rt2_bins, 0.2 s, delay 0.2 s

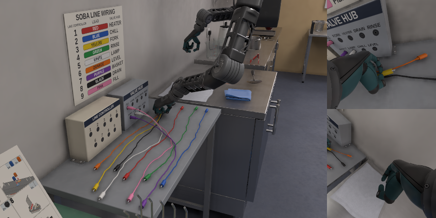R 335 -258 264, -21 1 -98, 98 0 -21, 4, tips 17 33 106, 18 61 108, 6 43 74, -10 40 66. L 439 122 7, 8 -28 -96, -96 -28 0, 0, tips 17 -38 105, 22 -53 107, 6 -44 71, -10 -40 62. Base. Camera 83 1600 672, 21 -90 -39, -97 -23 0

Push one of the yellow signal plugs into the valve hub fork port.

0 128 128 128 128 128 128 243 128 128 128 128 128 128 128 128 128 128 128 128 128 128 128 128 128 128 255 128 128 128 128 128 128 128 128 126 128 127 126 128 128 128
